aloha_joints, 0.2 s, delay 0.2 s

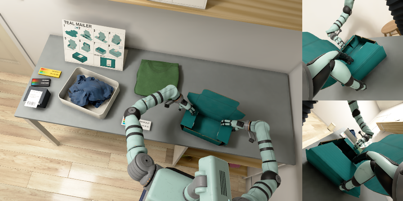R joints 55 42 -40 67 136 -82 -51, 553 -140 83, 0 32 -95, 1 95 32, 73, tips 13 -3 105, 18 81 105, 4 85 106. L joints 66 48 -61 71 142 -71 -55, 547 131 79, 0 -20 -98, 3 98 -20, 70, tips 13 2 104, 18 -80 105, 4 -81 105. Torso joints 244. Base. Camera -124 168 1496, 41 13 -90, 39 -92 5
[1.144, 0.844, -1.065, 1.236, 2.474, -1.234, -0.955, 0.87, 0.013, 0.002, 0.104, 0.018, -0.080, 0.105, 0.004, -0.081, 0.105, 0.963, 0.741, -0.695, 1.177, 2.374, -1.429, -0.887, 0.91, 0.013, -0.003, 0.105, 0.018, 0.081, 0.105, 0.004, 0.085, 0.106, 0.244, 0.000, 0.000, 0.000]

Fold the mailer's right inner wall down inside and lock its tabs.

[1.150, 0.833, -1.083, 1.223, 2.455, -1.236, -0.945, 0.83, 0.013, 0.002, 0.105, 0.018, -0.080, 0.105, 0.003, -0.074, 0.107, 0.972, 0.705, -0.701, 1.168, 2.353, -1.405, -0.883, 0.88, 0.013, -0.003, 0.105, 0.018, 0.081, 0.105, 0.004, 0.082, 0.105, 0.244, 0.000, 0.000, -0.001]
